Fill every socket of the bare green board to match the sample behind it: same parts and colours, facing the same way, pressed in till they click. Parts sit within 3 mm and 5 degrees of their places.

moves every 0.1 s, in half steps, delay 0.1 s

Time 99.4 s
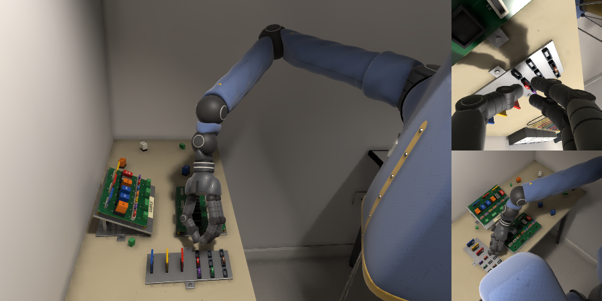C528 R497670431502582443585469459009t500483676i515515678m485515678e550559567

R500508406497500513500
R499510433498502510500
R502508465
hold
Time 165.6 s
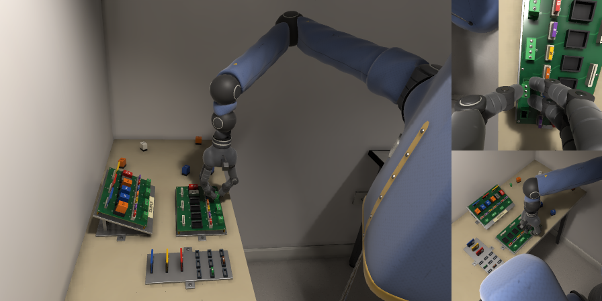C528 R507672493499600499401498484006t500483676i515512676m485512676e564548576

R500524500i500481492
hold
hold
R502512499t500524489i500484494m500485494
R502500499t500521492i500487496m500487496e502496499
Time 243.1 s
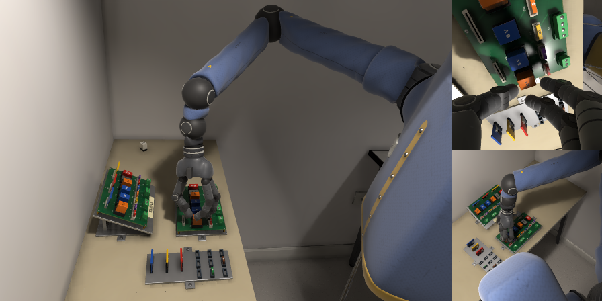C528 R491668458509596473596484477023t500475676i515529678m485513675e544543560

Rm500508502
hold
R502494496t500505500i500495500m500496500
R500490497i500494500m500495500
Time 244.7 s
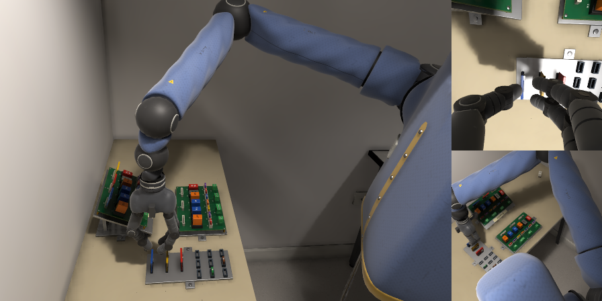C528 R466666420501600499599499512013t500481676i515517678m485517678e510534510

R498502494
hold
hold
hold
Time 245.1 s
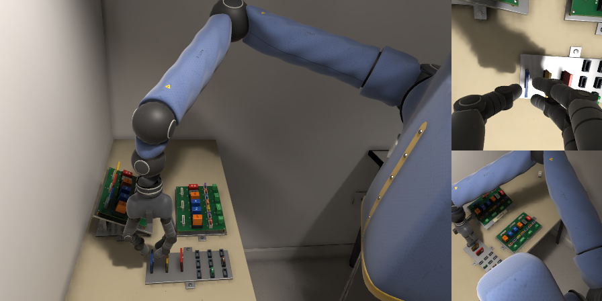C528 R465667419500600500599500513013t500481676i515517678m485517678e508534505

hold
hold
R502500499
hold
hold
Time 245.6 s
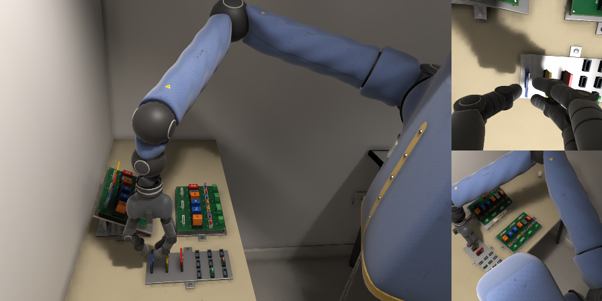C528 R465667418500600500599500513013t500481676i515517678m485517678e508534505

hold
R500508497
R502520499
R502526499e495520497
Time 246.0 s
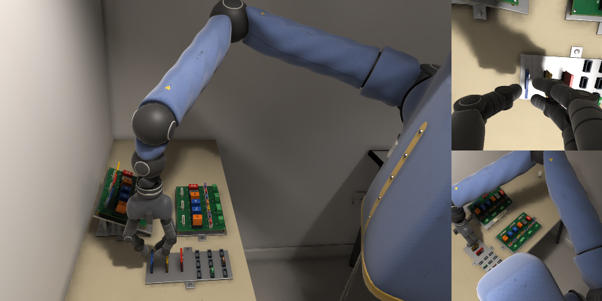C528 R465668419500600500599500513013t500481676i515517678m485517678e508535505

R502524499e496516498
R502514499e497512500
R502504499e498508501
Re499504498
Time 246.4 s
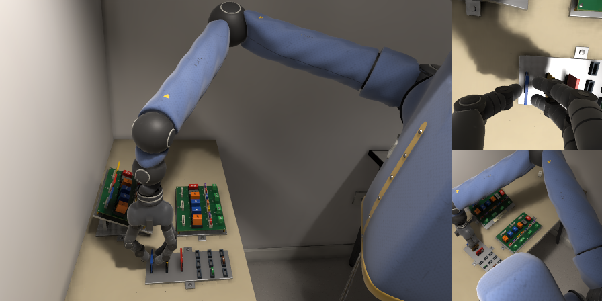C528 R465673419500600500599500513013t500481676i515517678m485517678e507538505

hold
Rt500504500i500496500m500496500
Rt500505500i500495500m500495500
hold
Rt500505500i500495500m500495500
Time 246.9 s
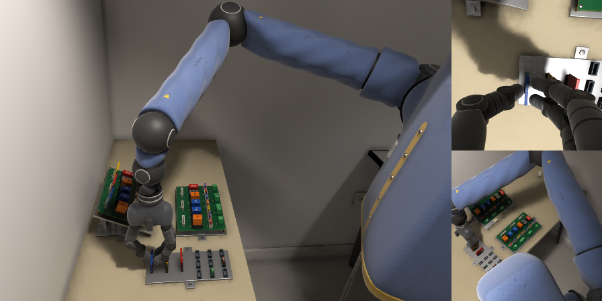C528 R465673419500600500599500513006t500485676i515514678m485514678e507537505

Rt500505500i500495500m500495500
Rt500500501i500495500m500495500
Rt500504498i500497498m500497498
Rt500511494i500492496m500492496
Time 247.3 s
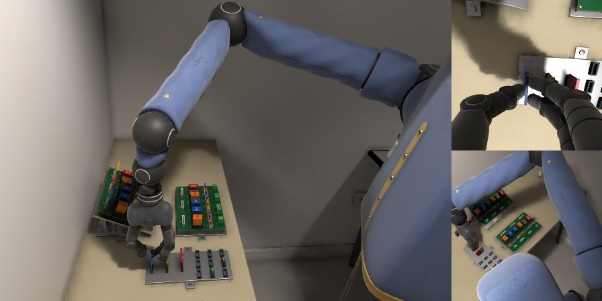C528 R465673419500600500599500513002t500486678i515511679m485511679e507537505

Rt500519490i500488494m500488494
Rt500519491i500487494m500487494
Ri500486494m500486494
hold
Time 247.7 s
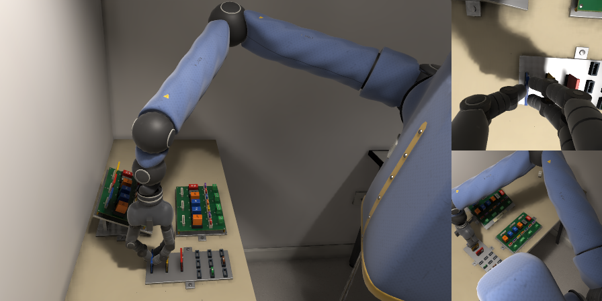C528 R465673419500600500599500513000t500489676i515511678m485511678e507538505

hold
R500482497
R503468503
R512464527
R525470555
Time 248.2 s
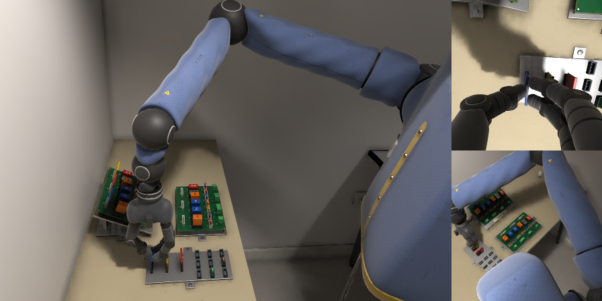C528 R465670419500600500599500513000t500489676i515511678m485511678e508536505

R532478582500500497500
R538484599501500494500e544484583
R540490604501500494500e548484582
R539488603502500496500e551486583
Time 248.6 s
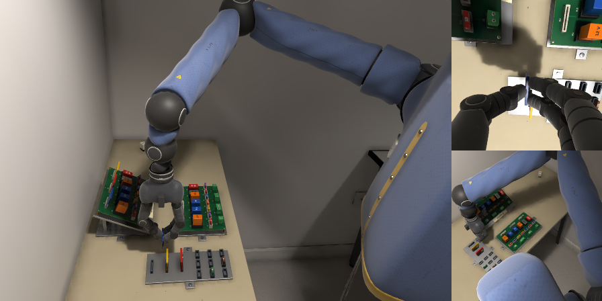C528 R471665435501600500599499513000t500489676i515511678m485511678e515531520

R538488601502500496500e552490579
R535492596501500494500e553494576
R530500574e540500555
R520506549
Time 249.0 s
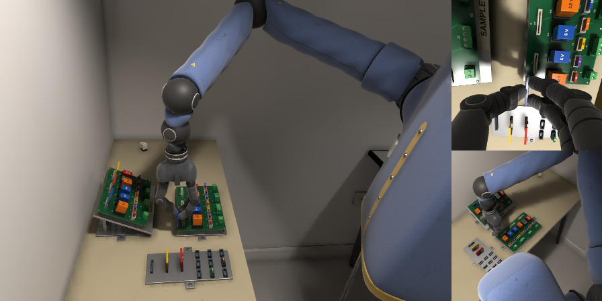C528 R479664456504600500599496513000t500489676i515511678m485511678e527528537

R508504522
R504502505
hold
hold
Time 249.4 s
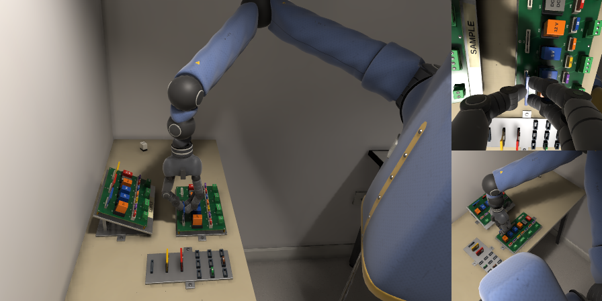C528 R481665463505600500599495513000t500489676i515511678m485511678e531529542

R499502498503502495500
R497506500502502490500
R497510497501502492500
R499510498
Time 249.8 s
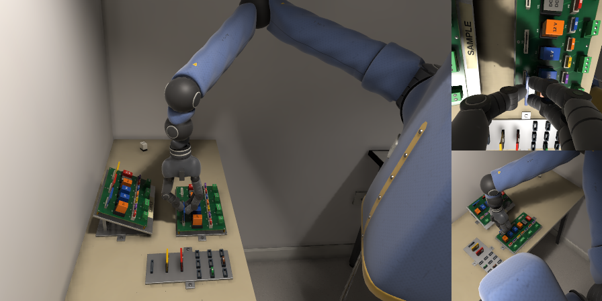C528 R481666463508600501599492512000t500489676i515511678m485511678e529529540

R502506499502500499500
R502502499
hold
hold
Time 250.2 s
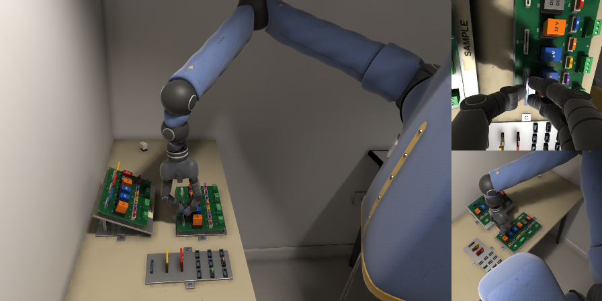C528 R481667463510599501599490512000t500489676i515511678m485511678e528530539

R500502497t500520490i500483492m500483492
R500506497t500526485i500478489m500478489
R500508497t500527485
Ri500478489m500478489
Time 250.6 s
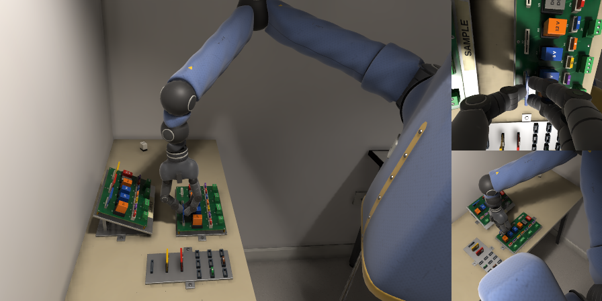C528 R481668463510599501599490512000t500489676i515510677m485510677e528531539

R502506499
hold
hold
R503508497
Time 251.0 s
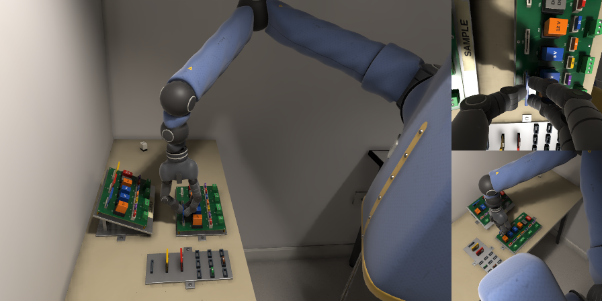C528 R481668463510599501599490512000t500490675i515510677m485510677e527531539

R503510497
R504512499
R504512499
R504514499
R503514497
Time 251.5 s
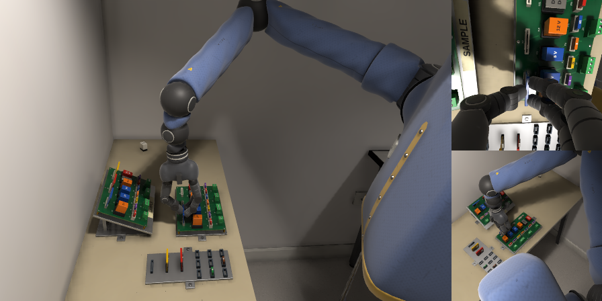C528 R481668463510599501599490512000t500490675i515510677m485510677e527531539

R503514497
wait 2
R503502497t500522488i500482492m500482492
R503498497t500517492i500486494m500486494
R503498497t500514493i500489495m500488495
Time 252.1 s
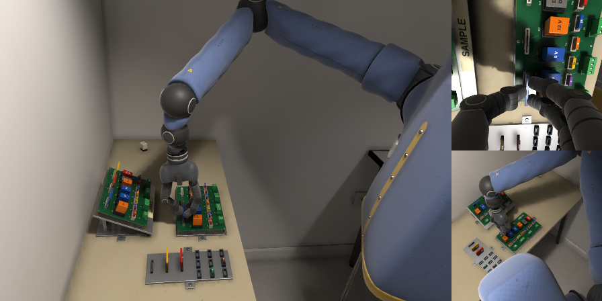C528 R481669463510599501599490512000t500489675i515510677m485510677e527532539

Rt500512495i500490496m500490496
Rt500511496i500491497m500491497
Rt500510496i500492497m500492497
Rt500509496i500493497m500493497
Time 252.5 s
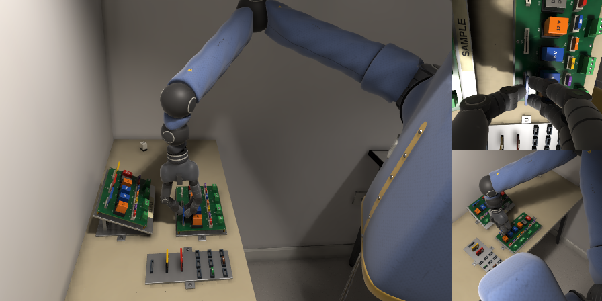C528 R481669463510599501599490512000t500489676i515511678m485511678e527532539

hold
Rt500506497i500495498m500495498
Rt500502499i500498499m500498499
R502498499t500499500i500501500m500501500
R500496497t500498500i500502500m500502500
R500494497t500497500i500503500m500503500
R500486497t500497500i500503500m500503500
R502480499
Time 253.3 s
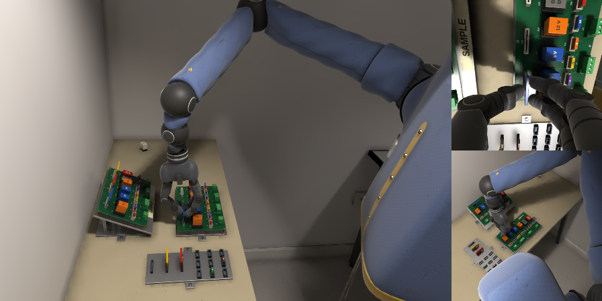C528 R481669463510599501599489512006t500485676i515514678m485514678e527532539

R503482497
R503492497t500499500i500501500
hold
hold
R500494497t500498500i500502500m500502500
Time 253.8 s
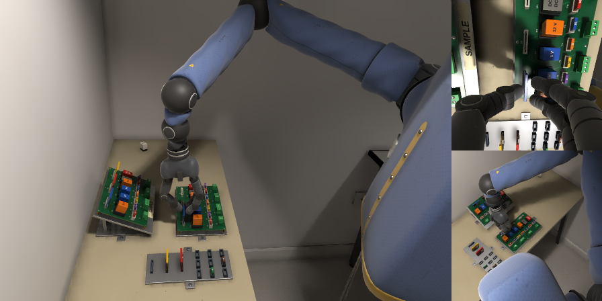C528 R481666463510599501599490512010t500483676i515516678m485515678e528530540

R501488494
R503484479500500503500
R505484456e489492483
R509490427499500506500e475496464
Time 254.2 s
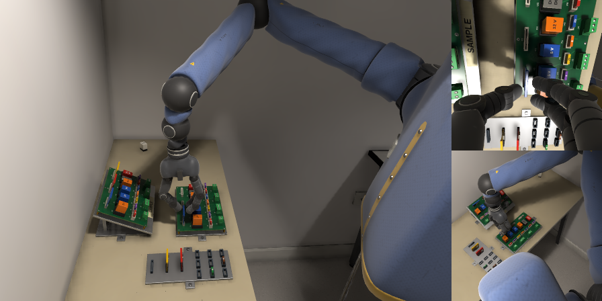C528 R481664461509600501599491512013t500482676i515517678m485517678e528529539

R510496403499500506500e463504450
R511502392498498507500e459514441
R512504389499498508500e457514436
R513506390499500508500e458516434
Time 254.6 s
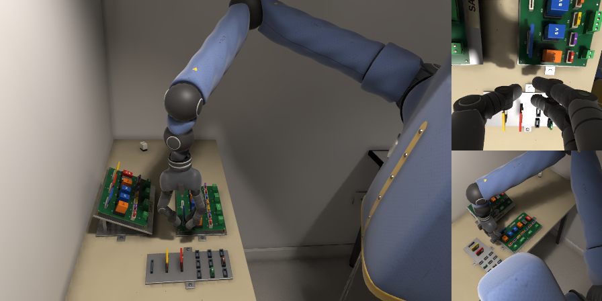C528 R483664442505600501599495513013t500482676i515517678m485517678e521529529

R512508399498500507500e462516435
R510510421
R506512448498500504500
R504508473
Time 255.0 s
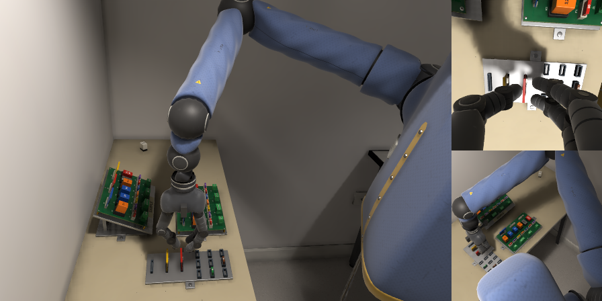C528 R485666423501600501599499513013t500482676i515517678m485517678e513531515

hold
hold
hold
R500510497
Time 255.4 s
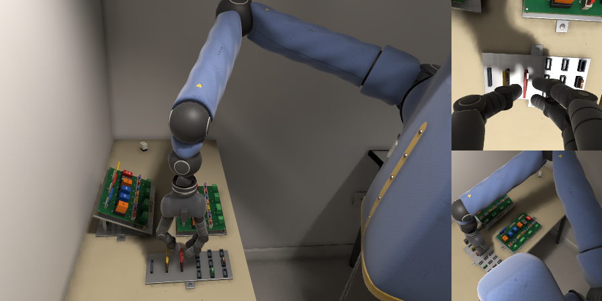C528 R485667421500600500599500512013t500482676i515517678m485517678e512532513

R499520498
R499526498
R499522498
R502512499
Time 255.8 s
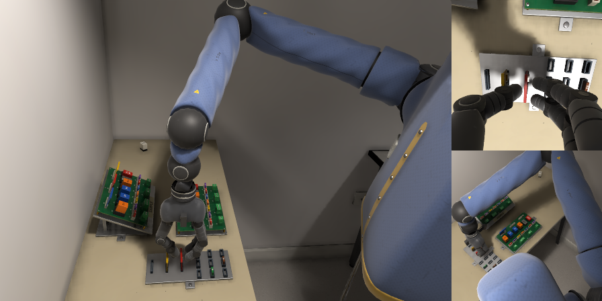C528 R484671421500600500599500512013t500482676i515517678m485517678e511535513

R503502497
R503498497
hold
Rt500503500i500496500m500496500
Rt500504500i500495500m500495500
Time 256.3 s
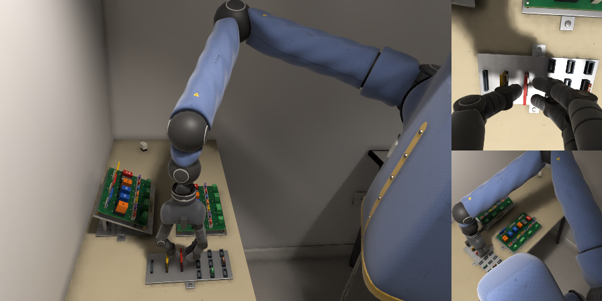C528 R485673421500600500599500512013t500482676i515517678m485517678e511537513

Ri500495500m500495500
Rt500504500i500495500m500495500
Rt500504500i500495500m500495500
Rt500504500i500495500m500495500
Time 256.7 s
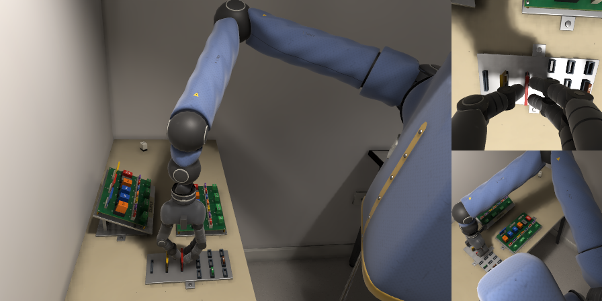C528 R484673421500600500599500512004t500486676i515512678m485512678e511537513

Rt500503499i500497499m500497499
Rt500510495i500493496m500492496
Rt500517491i500488493m500487493
Rt500518491i500486493m500486493
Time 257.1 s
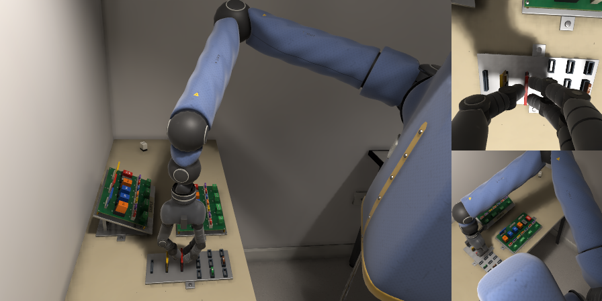C528 R485673422500600500599500512001t500487677i515510678m485510678e511537513

Ri500486494m500485494
Rt500517492
hold
hold
R500482497
